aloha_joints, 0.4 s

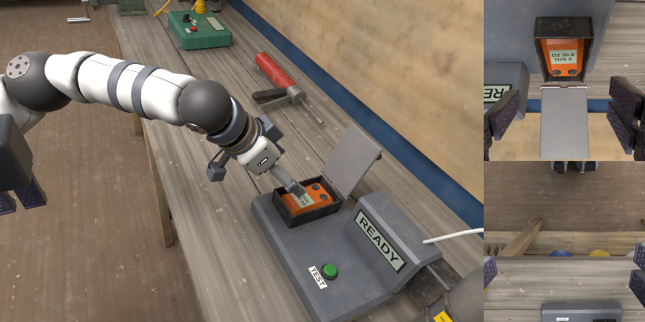R joints 170 15 83 73 -33 -114 68, 276 -54 333, 0 0 -100, 0 100 0, 120. L joints 140 14 70 65 90 67 -127, 637 92 187, 66 2 -75, -2 100 0, 85. Torso joints 400. Camera 383 -232 586, 33 65 -69, 92 -38 8
[2.448, 0.245, 1.226, 1.131, 1.573, 1.170, -2.208, 0.70, 2.967, 0.258, 1.453, 1.282, -0.573, -1.985, 1.184, 1.00, 0.400]

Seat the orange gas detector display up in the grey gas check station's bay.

[2.484, 0.267, 1.236, 1.184, 1.589, 1.202, -2.190, 0.70, 2.969, 0.258, 1.453, 1.282, -0.573, -1.985, 1.184, 1.00, 0.400]
